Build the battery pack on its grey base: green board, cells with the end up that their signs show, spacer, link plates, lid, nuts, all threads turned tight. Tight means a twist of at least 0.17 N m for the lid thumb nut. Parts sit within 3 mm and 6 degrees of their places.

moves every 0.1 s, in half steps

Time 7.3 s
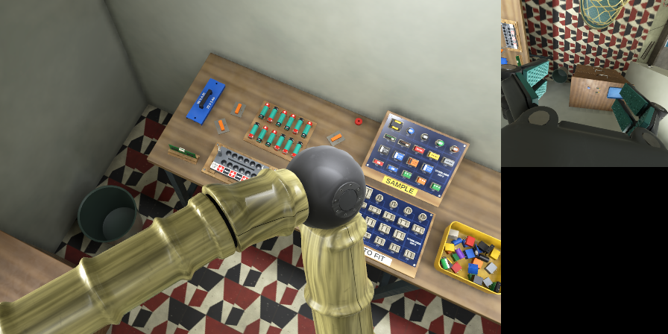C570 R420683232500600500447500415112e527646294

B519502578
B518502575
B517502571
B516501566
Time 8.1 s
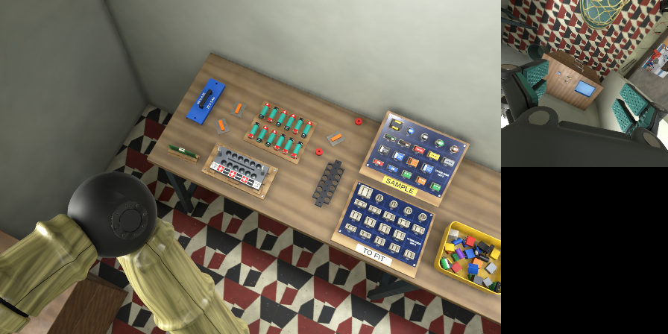C570 R384683190500600500482500402112e456646284

B509501537
R504498502 B507501529
B505501522
R502498501 B503501514
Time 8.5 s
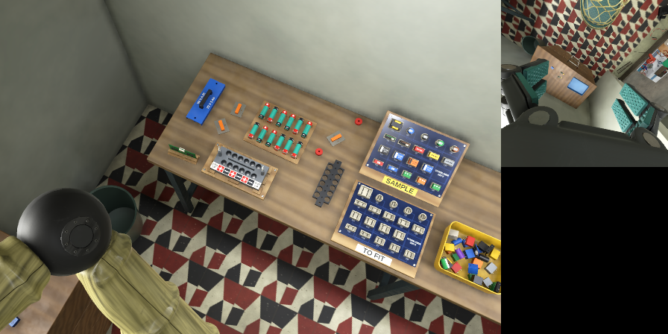C570 R378683177500600500492500400112e441646278

R504498502 B501501507
B501501499
B504501493
B507501486
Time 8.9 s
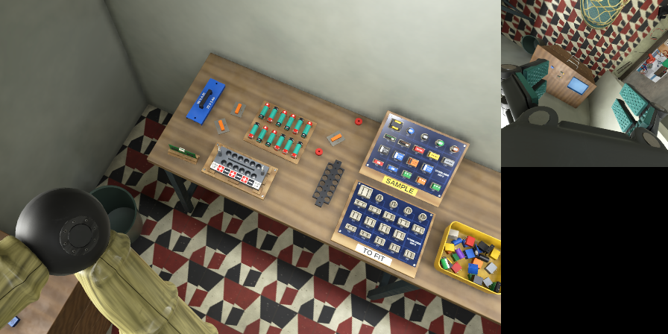C570 R377683178500600500491500400112e440646278

B510501479
R497502501 B513500472
B515500465
B518500460
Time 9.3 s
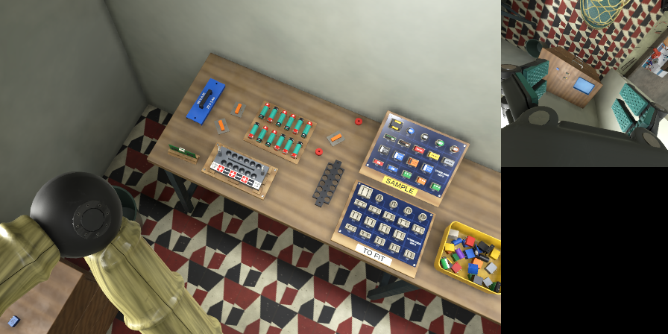C570 R374683190500600500483500401112e444647284

B521500455
B524499448
B527499441
R503498504 B529499436
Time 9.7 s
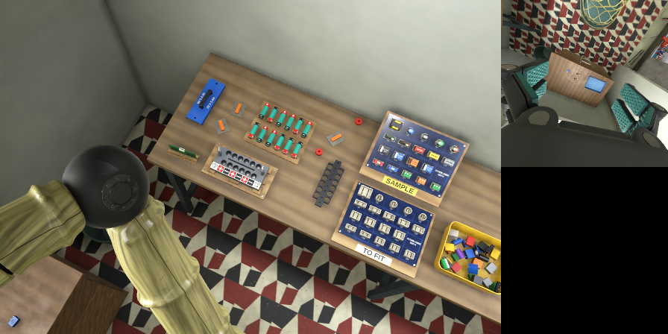C570 R370683211500600500469500405112e452647295

B531498432
B533498426
B535497423
B537497421
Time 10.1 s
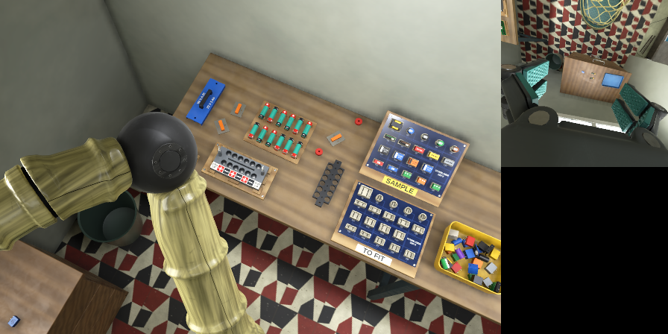C570 R372683243500600500450500413112e469647307

B539496419
B539496417
B541496416
B542496415
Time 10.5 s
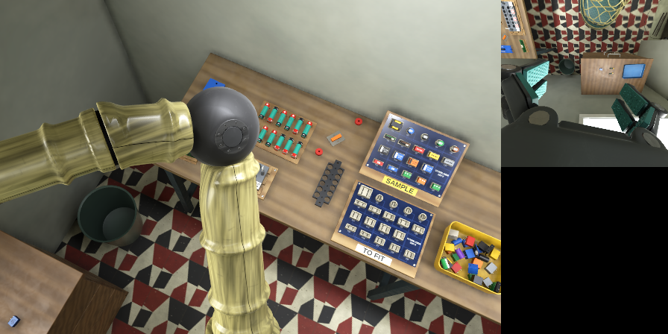C570 R380683274500600500433500426112e491647317

R500500500 B543495413
B543495413
B544495415
B543495417
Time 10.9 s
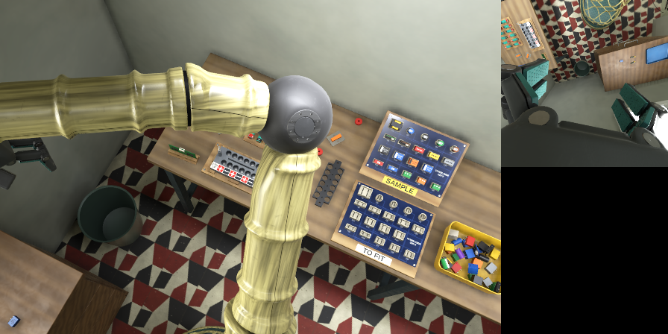C570 R400683310500600500416500446112e518647322

B542496418
B542496419
B543496418
B541496419
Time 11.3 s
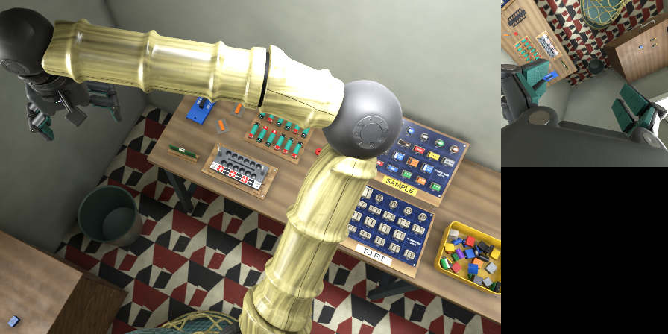C570 R429683341500600500404500472112e543647320

B540496421
B539496425
B538496427
B536496430
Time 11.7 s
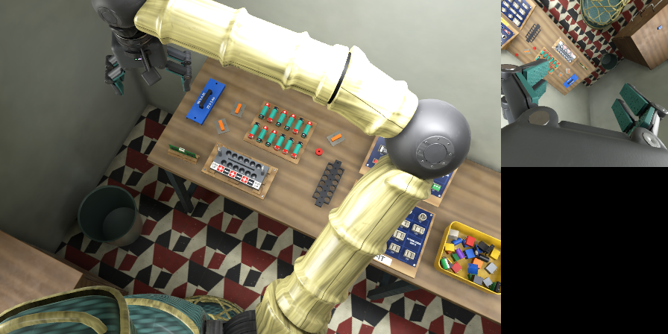C570 R460683360500600500400500495112e566647312

R498500499 B534496434
B532497439
B530497444
B528497448
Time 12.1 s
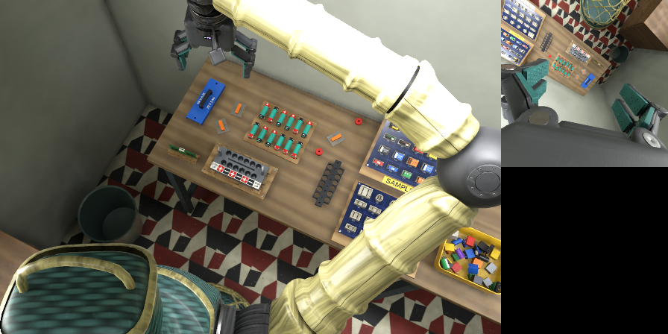C570 R489683369500600500401500515112e584647302

B526498454
B523498461
R496498500 B520498464
B517498469
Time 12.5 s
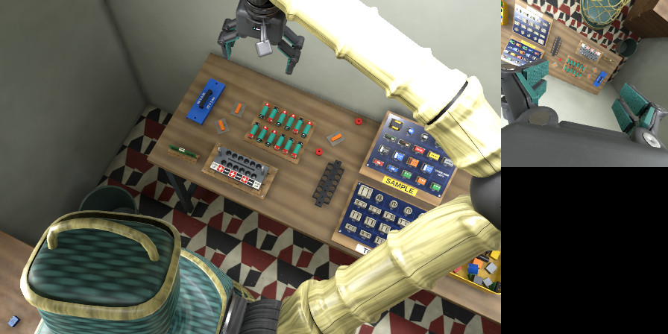C570 R509683373500600500404500528112e594647292

B515498474
B512499480
B509499485
R495500502 B506499489
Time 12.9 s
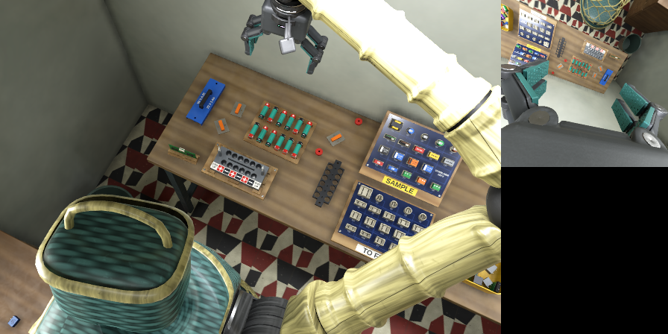C570 R518683374500600500406500534112e599647288

B503499494
R496500498
hold
hold
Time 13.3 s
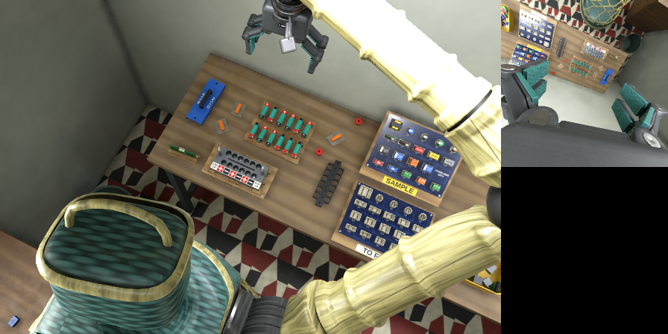C570 R518683374500600500406500534112e600646288

hold
R487520505 B500500501
R471544506500502500460
R459566512500514500460
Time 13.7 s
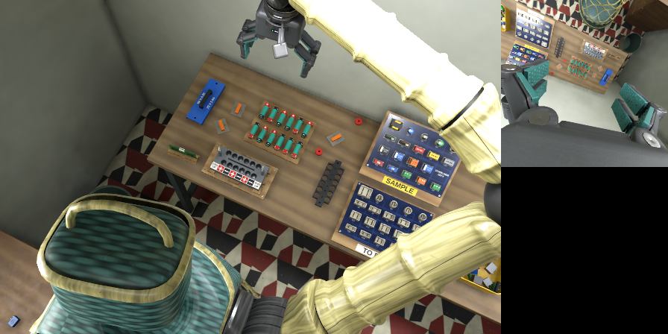C570 R515688375500600500406500534111e599647290

R457578513500526500460
R457586511500534500460
R456590510500536500461
R452594513502536501500
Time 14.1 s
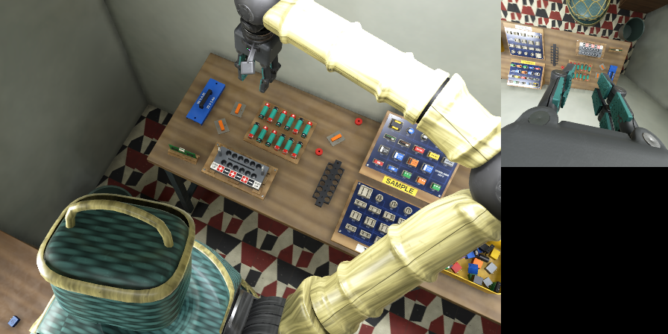C570 R505708378500600500418500558035e595646296

R452596513502534501500e469492534
R452598513500534500500e462492540
R450596512500532500500e459496545
R452596513502530501500e458500547
